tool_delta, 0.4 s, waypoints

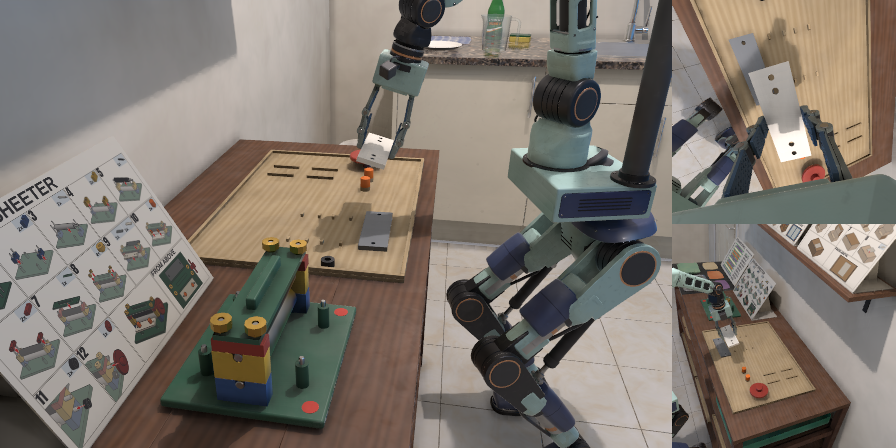R 87 374 1165, -26 96 5, -94 -27 19, 57. Base. Camera 548, 0 44 90, 100 1 0

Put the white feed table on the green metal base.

R500500500500500500487 B508526500
